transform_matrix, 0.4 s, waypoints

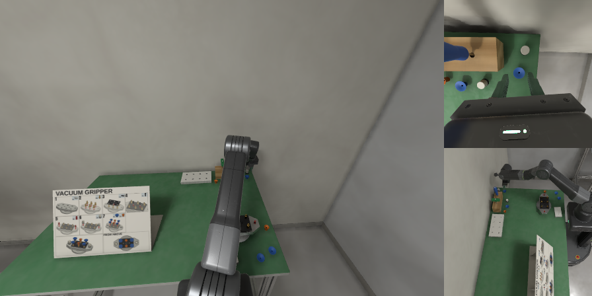R 773 -266 934, 22 2 -98, 10 -100 0, 40. Base. Camera -76 -9 1601, 87 -7 -49, -8 -100 0
matrix: 0.971 0.095 0.219 0.773 0.093 -0.995 0.021 -0.266 0.220 0.000 -0.976 0.934; gripper: 0.040
base: 0.000 0.000 0.000

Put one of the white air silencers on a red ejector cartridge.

matrix: 0.963 0.096 0.252 0.826 0.092 -0.995 0.027 -0.283 0.253 -0.003 -0.967 0.909
